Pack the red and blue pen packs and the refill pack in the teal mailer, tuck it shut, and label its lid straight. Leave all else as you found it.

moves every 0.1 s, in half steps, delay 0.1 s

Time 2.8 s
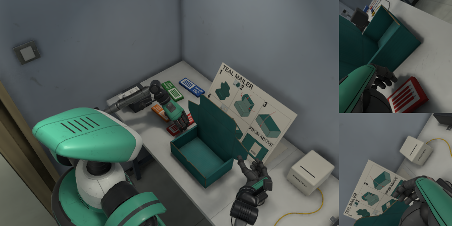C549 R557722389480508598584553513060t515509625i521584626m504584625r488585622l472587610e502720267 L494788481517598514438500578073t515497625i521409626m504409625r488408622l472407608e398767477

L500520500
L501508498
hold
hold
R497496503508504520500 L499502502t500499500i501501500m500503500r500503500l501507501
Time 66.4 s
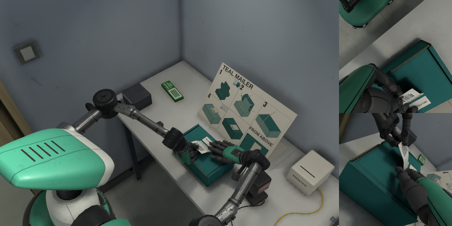C549 R548782423497599515434487574033t555604574i526646594m505657597r482646596l461622587e517739336 L515765431569548554536412531000t515459624i523449626m506448625r490457556l478458551e426721458

R503504497i501495506m499492510r500498503 L505492504484500522500t500501500
Ri501495506m499491510r500500501 L507496505484500522500t500502500i500498500m500498500
Ri501495505r500499501 L507498505484500522500t500502500i500497500m500498500
Rm498491510r500499501 L505498504484500522500t500506500i500492500m500494500r500500501l500501501
Rm498490511 L505500504482500521500t500511500i501484500m500490500r500501502l501503503
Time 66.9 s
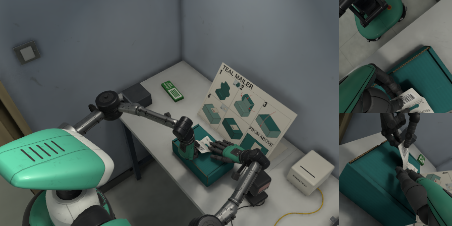C549 R548781423497599514434487574031t555604574i527644597m505655600r482644598l460622586e517739336 L515764432558567546552426543001t515462625i523447626m506445625r490458556l478458551e429721455

Rm498489511r500501500 L507500505482500521500t500515500i500480499m500485500r500501506l500501504
Ri501496504 L507502505484500522500t500517500i499476498m500482500r500501505l500501503
Ri501496504l500501499 L508502503484502522500i500488500m500482499l500500506
Ri500496504r500501498 L506502502484502520500i500496501m500486499r500500502l501501504
Ri500496505m498489511l499501498 L504502501484500520500i501502501m500490498r500500502l501500504
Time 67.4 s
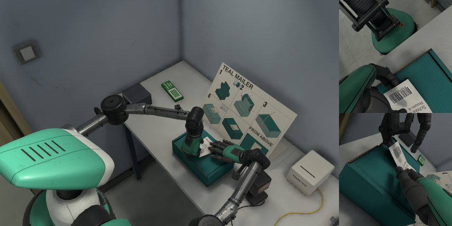C549 R548781423497599515434487574029t555604574i528642597m505654601r482645598l460622586e517739336 L516765433543584534565445553045t514482625i523420625m506424625r490460562l478461557e435722450

Ri499497504l499502497 L497498497491500514500r500500502
Rr500501498 L492494493m501495499r500500502l500500501
Ri499497503m498489511l500501499 L492492493i500501500m501497500r500500502
Rl500501499 Lm500505501
Ri499498502r500502498l500501498 Lm500506501
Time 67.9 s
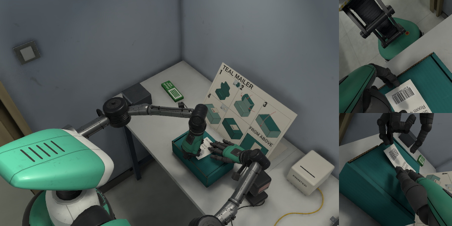C549 R548781423497599515434487574029t555604574i527642598m504653602r482643600l460623586e517739335 L515765432537588529569453555049t514484625i524423625m507417624r490460565l479461559e438722447

Rr500502497l500502498 L502502501m500505501
Rr500502497
Ri499499501m499489511r500503496
Rr500502498
Rr500502497l500499501
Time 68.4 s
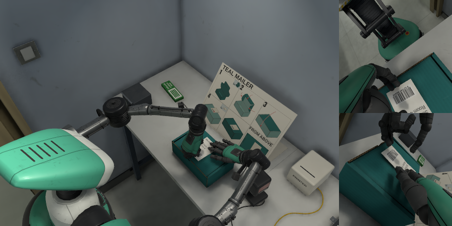C549 R548781423497599515434486574029t555604574i527642598m504653602r483644599l460625583e517739335 L515765432537588529569453555046t514484625i524423625m507423625r490460566l479461559e438722447

Ri499499501r500500499 L504502501
Rr500501499l500499501
Rr500501498 L504502501
Ri499500501r500502497
Rm500489512r500502497
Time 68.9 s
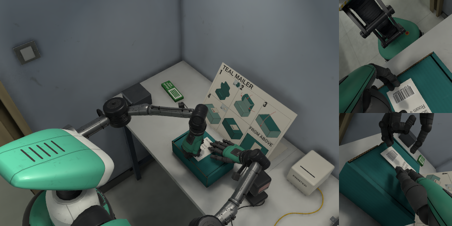C549 R548781423497599515434487574029t555604574i527643598m504654601r483644599l460623585e517739335 L515765432537588529569453555046t514484625i524423625m507423625r490460566l479461559e438722447

Rr500501499
Ri499500500
R498500499494508498500i499499501m499488512e505494485 L490492503t501505500i500495500m500495500
R487476500494520498500i499500500m499487513 L469472508501500498500t501511500i500489500m500489500e475476529
R473466503494536498500i501501498m498487512 L453458519504500495500t500511500i500489500m500488500e451462546
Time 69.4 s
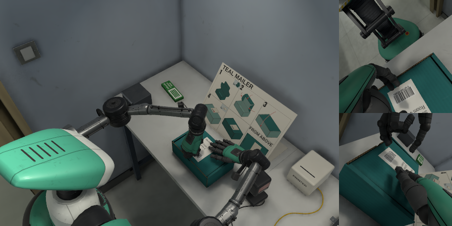C549 R548780423496599515435486575029t555604574i526643598m505653603r483645597l460623585e518739334 L515765432537588529569453555047t515484625i524422625m507422625r490460566l479461559e438722447

R454480505498554499500 L441462534507500492500t500508500e435470555
R440498506502566501500m499497502 L437468545508502490500i500497500m500497500
R434506506504570501500m500505495 L437474552510502489500
R433508510506570502500m501506494 L440474555511500487500
R433508510505568504500m501507494e497516467 L441476557511500487500
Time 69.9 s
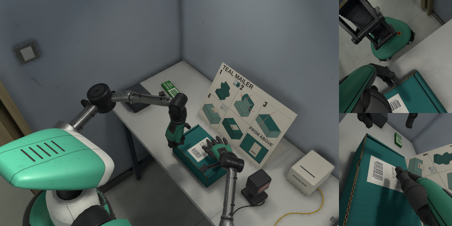C549 R537777424504599514478487597023t556604574i527641600m503642613r483645597l460623585e521740314 L501756441544583534565444551070t515496625i524411626m507411625r490460566l479461559e422716461

R430506511505572504500m501508492e489546496 L435474562511500487500
R426506512506580502500e479570522 L428470565512502485500
R431502514508578501500m500504495e478560543 L425468567514502484500
R445500510506564502500 L426472565514500484500
R463514504504544501500 L438476554511500487500
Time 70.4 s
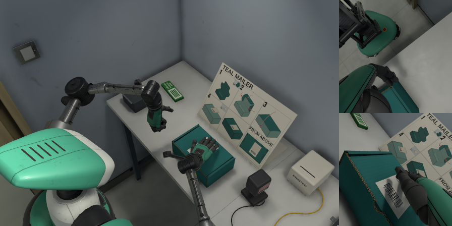C549 R518779427511598516547481586028t556604574i527641600m504653602r483645597l460623585e517750314 L482747460557570543556429543070t515496625i524411626m507411625r490460566l479461559e397715471

R479544494500522500500 L456482539507500492500
R491558490 L476490525506500496500
R497544490i500502498m500499501 L490494511
R500522494m500499502r500499500 Le494494500
R507480505i500498502m500495507r500497504
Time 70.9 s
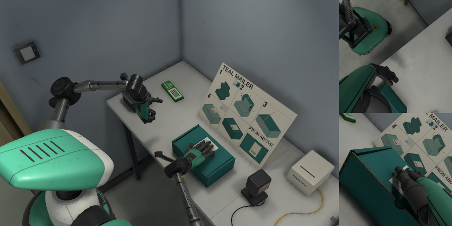C549 R513785427515597518559476577034t556604574i527647593m504658595r482648593l460623585e515756317 L473743467561564546551423539070t515496625i524411626m507411625r490460566l479461559e383716473

R498458499i501498502m500493509
R468464478r500497503e507482498
R448498460i500502498m500499501r500499501e502498482
R463538467i500502498m500501499
R483556481i500502497r500501499
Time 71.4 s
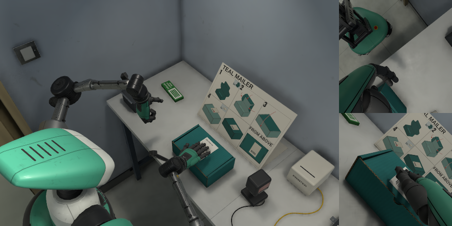C549 R507781422514598515559480578029t556604574i527644597m504652603r483644598l460623585e516754316 L473744468561564546551423539070t515496625i524411626m507411625r490460566l479461559e383715472

R495544492i500502498
R499520496i500499501
R506478506m501495507
R496456501m501494508r500496505
R468464478i500496504m501494507r500497503
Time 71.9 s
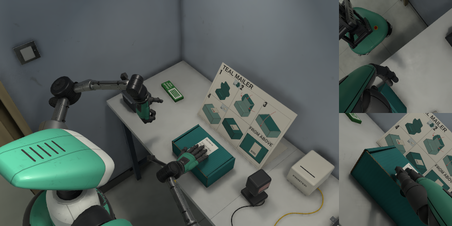C549 R506782421514598516559479578031t556604574i527645595m504655600r483646596l460623585e515757314 L473744468561564546551423539070t515496625i524411626m507411625r490460566l479461559e383715473

R450498461i500498502m500498502r500499501e498500487
R463538467m500500499e495510479
R483554481i500501499m500502498r500501499
R495546492
R499520497m500497504
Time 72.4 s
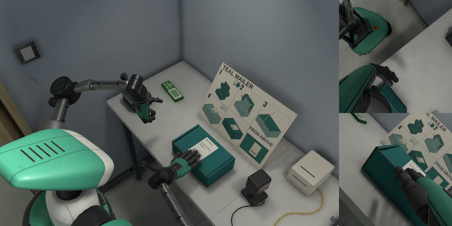C549 R498784415515598516559478578032t556604574i526645594m504657597r482646595l460623585e514758311 L473743467561564546551423539070t515496625i524411626m507411625r490460566l479461559e383715473

R506476506i501497504m500494507r500497504
R512438509i501496505m500493509
R515414501i500497504m500494507r500497504
R525412473497498503500i500499502m500499502r500499501e518456485
R547424434497498503500m500501499e517450430
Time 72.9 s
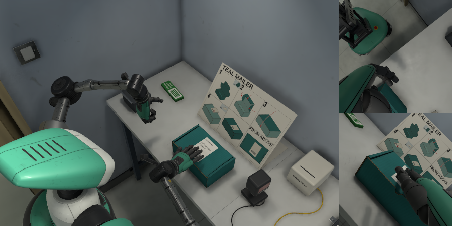C549 R501773415513598515559480578029t556604574i527643597m504652603r483645598l460623585e516755314 L474744468561564546551423539070t515496625i524411626m507411625r490460566l479461559e383715473

R570436406497498503500e509448386 L501500498
R578446394498496506500e493446366
R578452396498496506500e479442365
R571456402497496503500i500500499e467438378
R561462418497498503500
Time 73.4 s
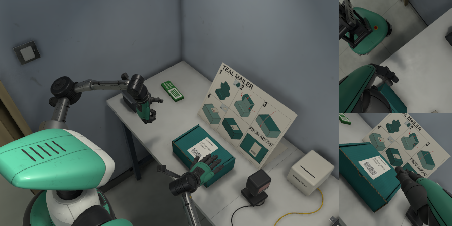C549 R518758390510599513557484580030t556604574i527643597m504654602r482645597l460623585e516741286 L474744468561564546551423539070t515496625i524411626m507411625r490460566l479461559e383715472

R545470440497498503500
R531482462i500499500
R515492482i500499500
Ri500503496
hold
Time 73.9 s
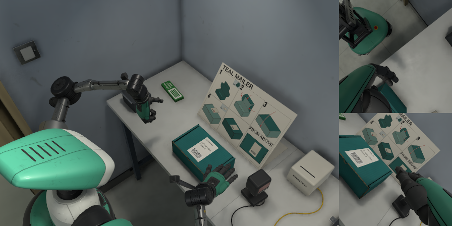C549 R527752379508599512556486582027t556604574i526638603m504654602r482645597l460623585e509731270 L474744468561564546551423539070t515496625i524411626m507411625r490460566l479461559e383715473

hold
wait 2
Ri500499500 L498498499
Ri500503496
L498498499
hold
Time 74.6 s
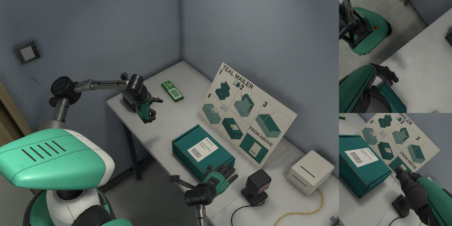C549 R527752379508599512556486581027t556604574i526639603m504654602r482645597l460623585e509731270 L473744468561564546551423539070t515496625i524411626m507411625r490460566l479461559e383715473

hold
hold
Ri500499500
Ri501503496
hold
hold
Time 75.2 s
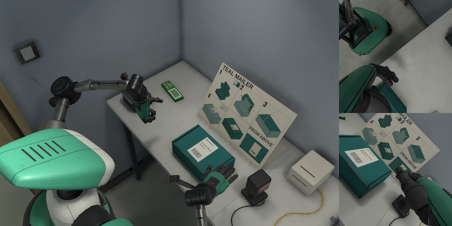C549 R527752379508599512556486581028t556604574i526639602m504654602r482645597l460623585e509731270 L473743468561564546551423539070t515496625i524411626m507411625r490460566l479461559e383715473

hold
Ri500503496
Ri500499500
Ri500503496
hold
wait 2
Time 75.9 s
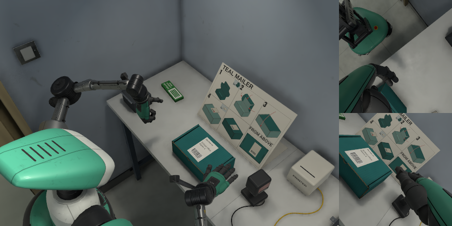C549 R527752379508599512556486581028t556604574i526640601m504654602r482645597l460623585e509731270 L473743468561564546551423539070t515496625i524411626m507411625r490460566l479461559e383715473

Ri500499500
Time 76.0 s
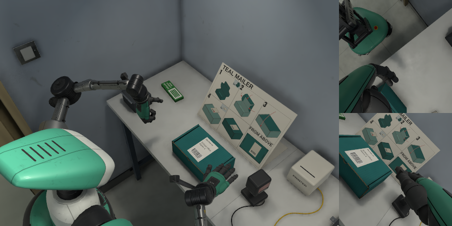C549 R527752379508599512556486581028t556604574i526641600m504654602r482645597l460623585e509731270 L473743468561564546551423539070t515496625i524411626m507411625r490460566l479461559e383715473

Ri500503497
hold
hold
Ri500500499
Ri500500499
Ri500500499
Ri501503496
hold
hold
Ri500503496
Ri500503496
done
